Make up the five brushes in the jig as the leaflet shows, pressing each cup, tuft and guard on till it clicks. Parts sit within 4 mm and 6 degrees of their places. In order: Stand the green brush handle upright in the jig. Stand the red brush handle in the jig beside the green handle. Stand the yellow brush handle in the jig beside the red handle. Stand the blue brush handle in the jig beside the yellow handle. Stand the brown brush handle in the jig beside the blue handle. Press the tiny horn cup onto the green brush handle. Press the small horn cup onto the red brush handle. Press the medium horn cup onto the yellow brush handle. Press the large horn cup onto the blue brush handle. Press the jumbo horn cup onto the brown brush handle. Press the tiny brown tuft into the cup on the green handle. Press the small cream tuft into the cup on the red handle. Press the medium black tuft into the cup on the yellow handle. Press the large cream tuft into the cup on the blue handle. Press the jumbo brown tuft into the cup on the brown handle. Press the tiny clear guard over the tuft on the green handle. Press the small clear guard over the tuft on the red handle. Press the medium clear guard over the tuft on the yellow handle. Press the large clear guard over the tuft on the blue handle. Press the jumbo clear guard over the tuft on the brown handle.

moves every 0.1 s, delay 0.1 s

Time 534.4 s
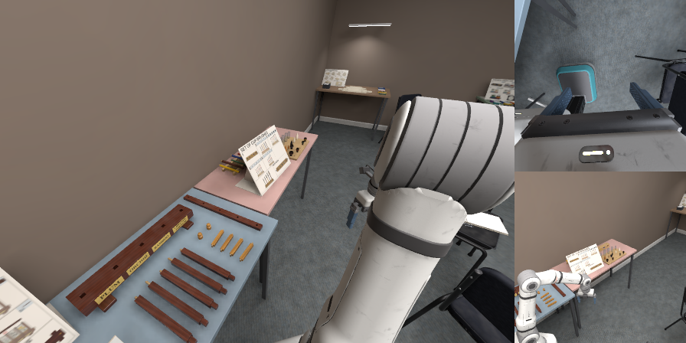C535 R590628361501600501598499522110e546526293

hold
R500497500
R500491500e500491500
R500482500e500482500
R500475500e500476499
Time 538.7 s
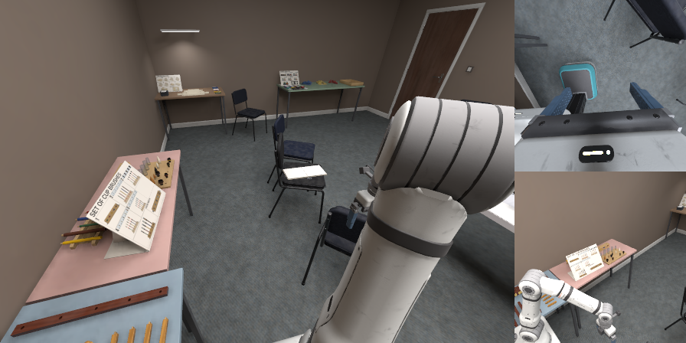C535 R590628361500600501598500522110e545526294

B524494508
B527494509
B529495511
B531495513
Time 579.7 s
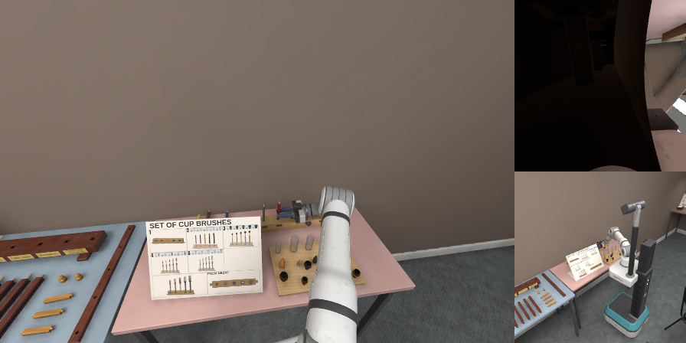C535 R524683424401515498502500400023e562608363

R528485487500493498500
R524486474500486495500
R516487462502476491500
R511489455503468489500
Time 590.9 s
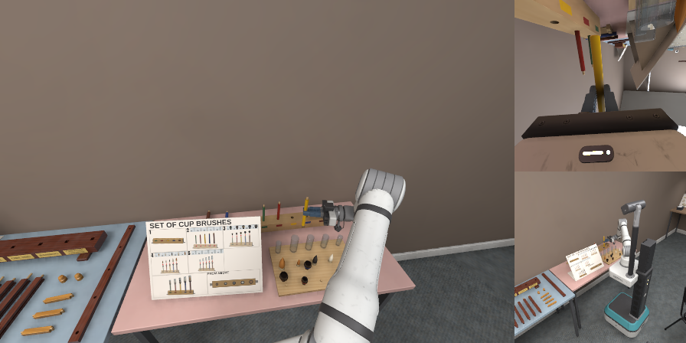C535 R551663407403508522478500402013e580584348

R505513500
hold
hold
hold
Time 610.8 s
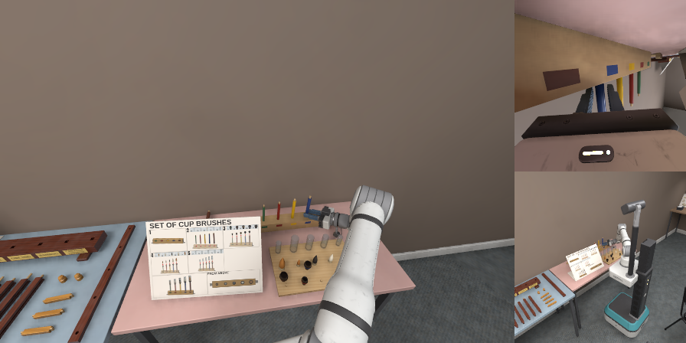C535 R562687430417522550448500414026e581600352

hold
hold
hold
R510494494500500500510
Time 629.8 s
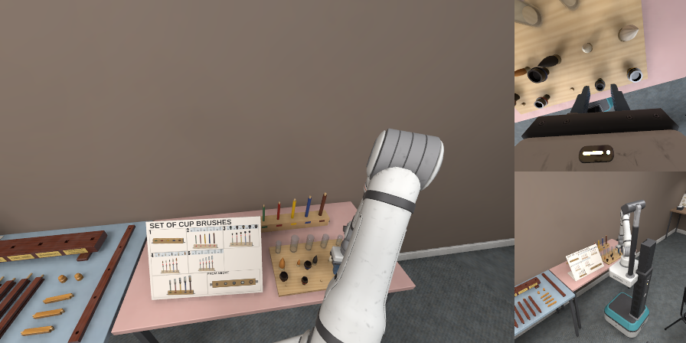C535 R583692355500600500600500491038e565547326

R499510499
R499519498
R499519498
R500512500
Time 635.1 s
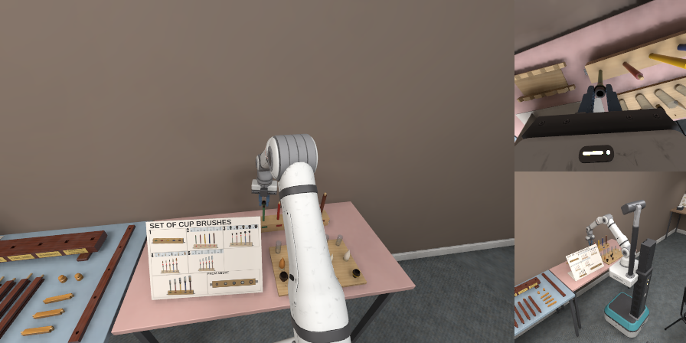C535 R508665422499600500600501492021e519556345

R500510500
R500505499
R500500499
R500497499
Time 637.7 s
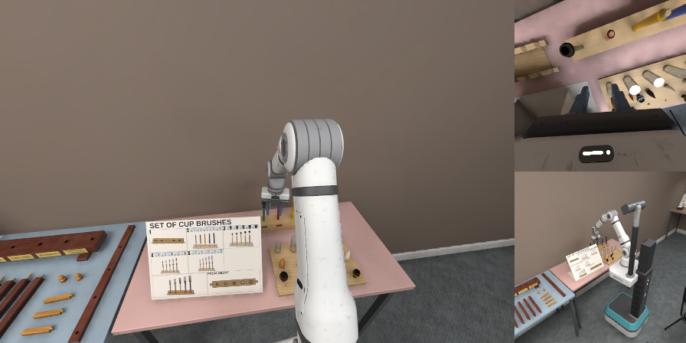C535 R521662396499600500600501492042e526541328

R531521443
R531523444
R530526445
R528528446500500499500
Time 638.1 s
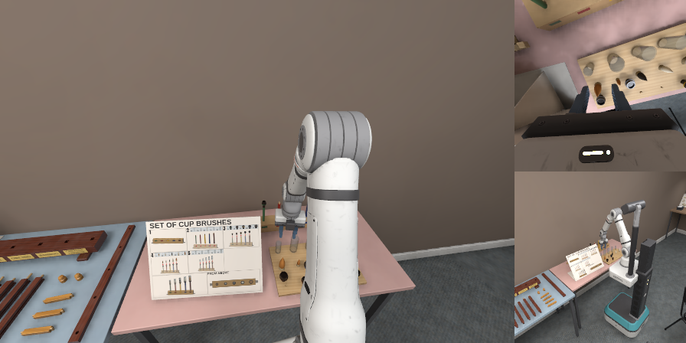C535 R532670376499600500600501492042e531537323

R526529450
R524529455
R521529461
R517528468
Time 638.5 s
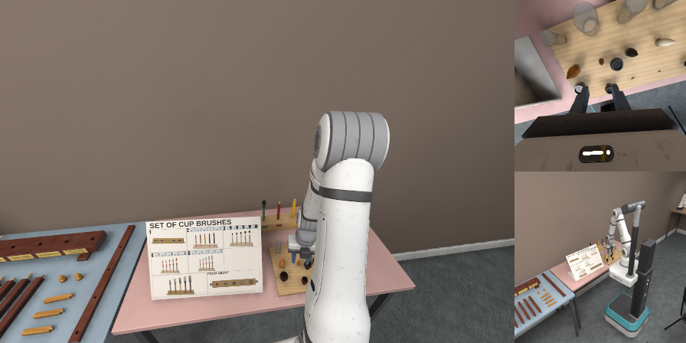C535 R544684355500600500600500492042e539538324

R511524478
R506519488
R503511496
hold
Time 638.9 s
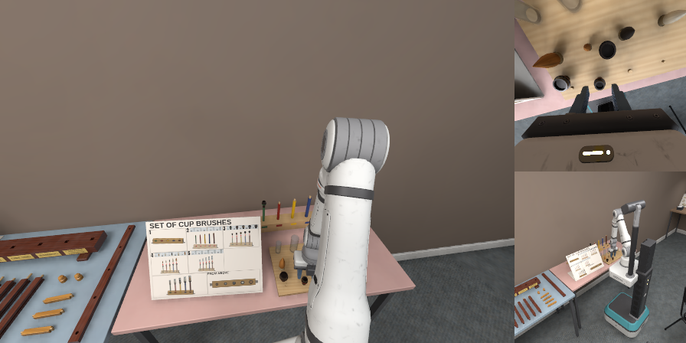C535 R547691349500600500600500492042e543542328

hold
hold
hold
R499510501
R498519501
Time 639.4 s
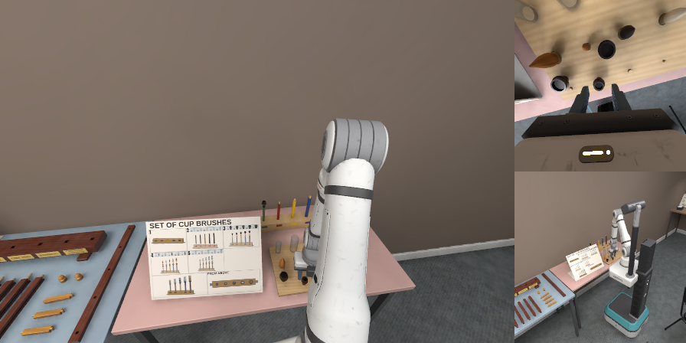C535 R547692349500600500600500492042e543544331

R498520501
R499512501
R500505500
hold
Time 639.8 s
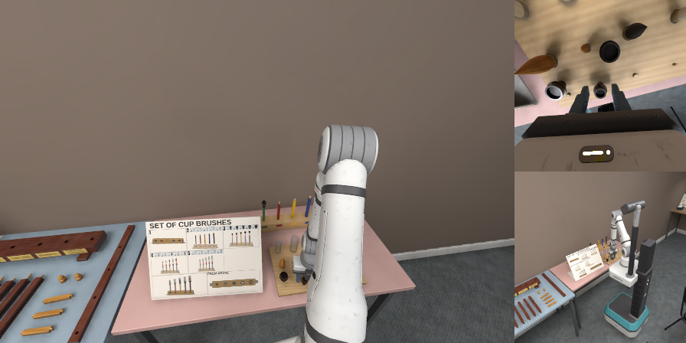C535 R547698350500600500600500492042e544549336

R500500500
R500499500500500500460
R500499500500500500460
R500500500500500500460
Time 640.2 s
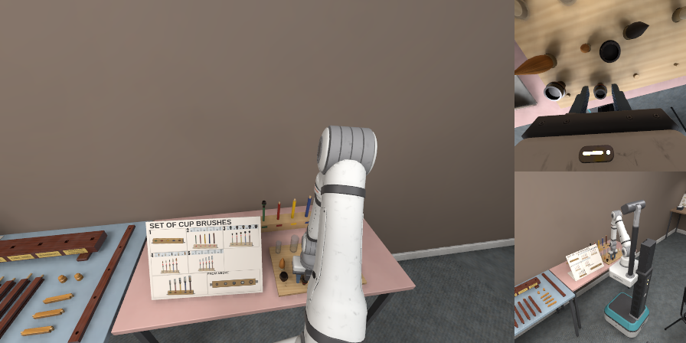C535 R547699350500600500600500492042e544548336

hold
hold
R500500500500500500460
hold
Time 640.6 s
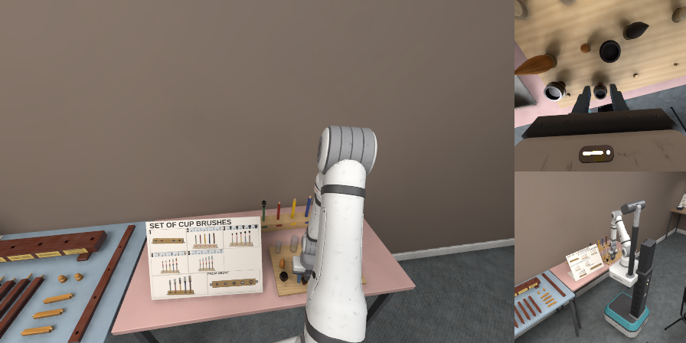C535 R547699350500600500600500492031e544549336

hold
hold
hold
R500488500
R500475502
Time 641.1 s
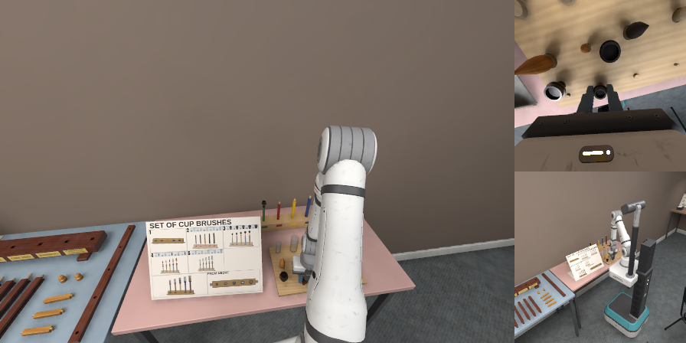C535 R547699350500600500600500492024e544547335

R497463511
R494460521
R491461533
R489463540
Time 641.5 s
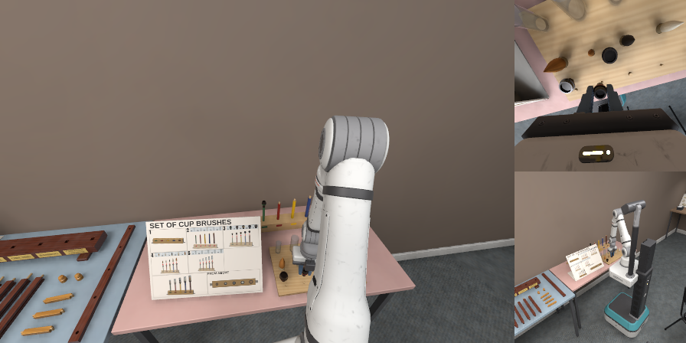C535 R546686354500600500600500492024e540539326

R488465549
R486465555
R485467558
R485469559
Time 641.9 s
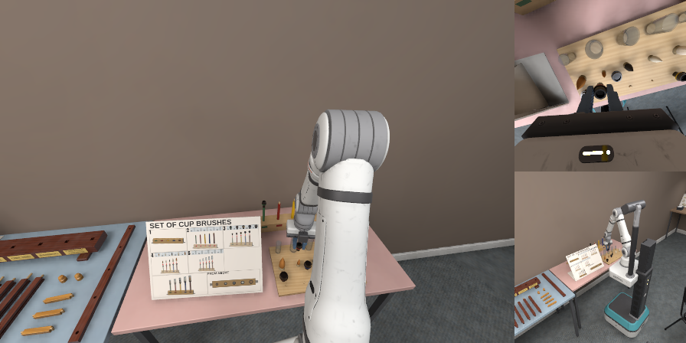C535 R540669375500600500600500492024e534536321

R485472560
R484475561
R484479561
R484482560
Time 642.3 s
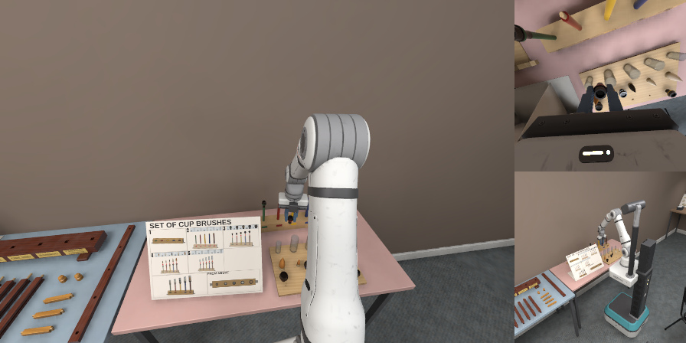C535 R534659396500600499600500492024e532540327

R486487555
R488492547
R491500533
R495505520
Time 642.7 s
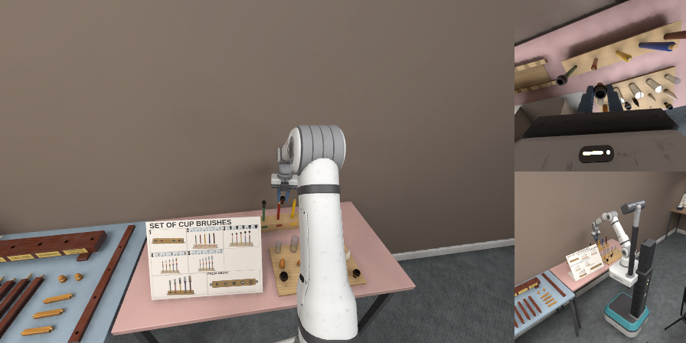C535 R528653419500600499600500492024e529549338

R498505509
R499502503
hold
hold
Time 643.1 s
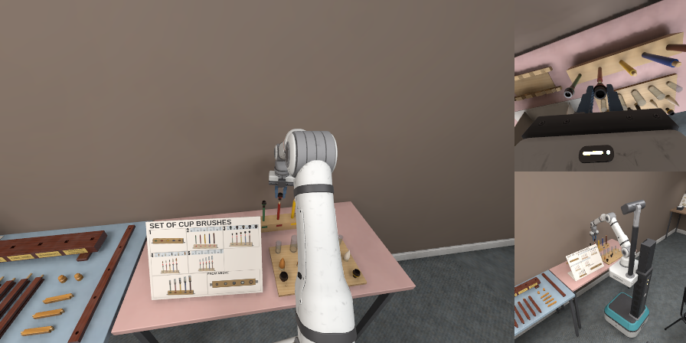C535 R527655424500600500600500492024e529553342

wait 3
R500503499
R500507499499500500500
R500509499
R500509500
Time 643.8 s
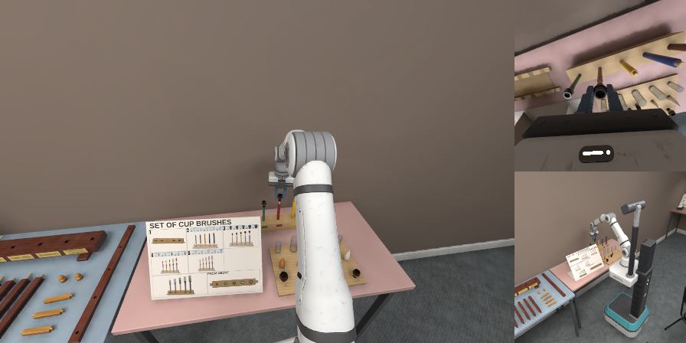C535 R527656424500600499600500492024e529554343

R500509500
R500509500
R500509500
R500509499
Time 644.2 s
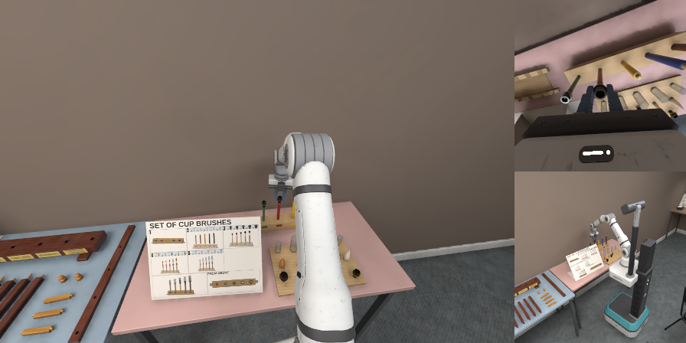C535 R527660424500600499600500492024e529556344

R500510499
R500510499
R500510499
hold
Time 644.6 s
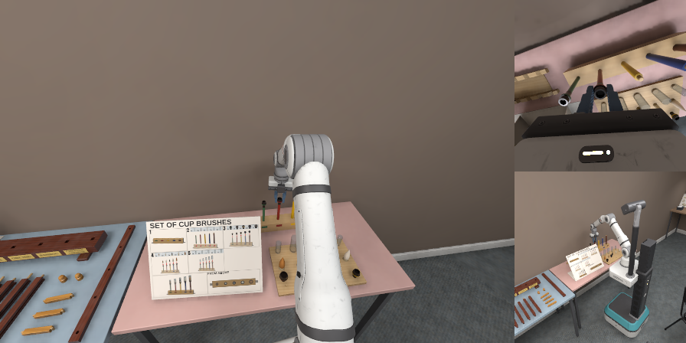C535 R527662425500600500600500492024e528557346

R500505500
R500500499
R500497499
R500495499
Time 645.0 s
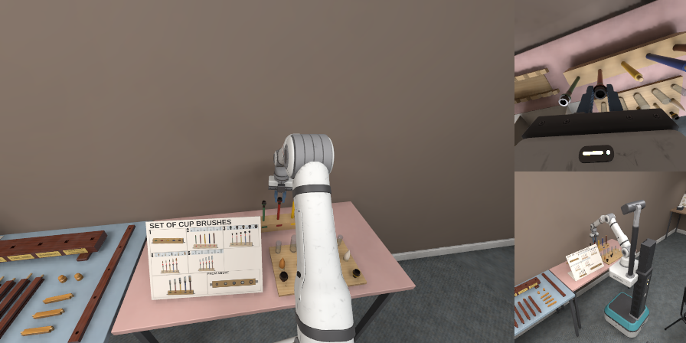C535 R527661424500600499600500492024e529556345

hold
hold
hold
hold
hold
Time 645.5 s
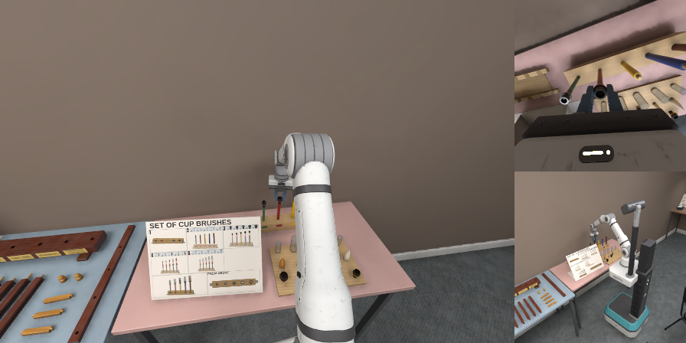C535 R527661424500600499600500492024e529556344

R500501500
R500503500500500500511
R500503500
hold
R500500499
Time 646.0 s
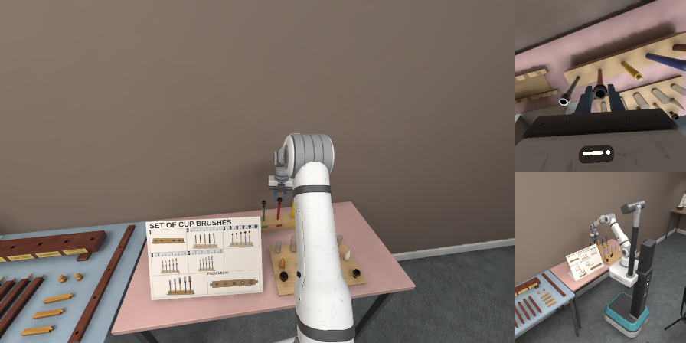C535 R527661424500600499600500492033e529556345

hold
hold
R500500500
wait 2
R501488499500500500510
R504477496
R518476484
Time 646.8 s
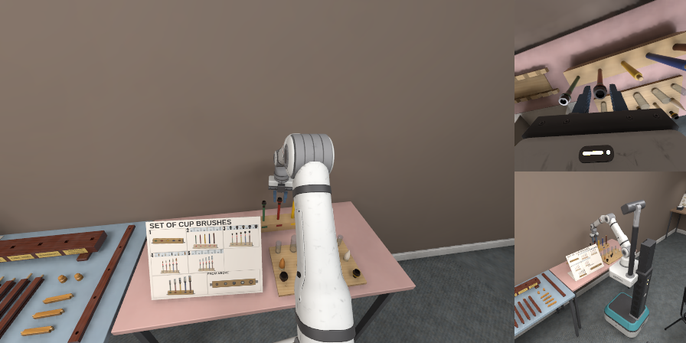C535 R527659424500600499600500492037e529554343

R532486469
R544498460
R549508455
R550516454
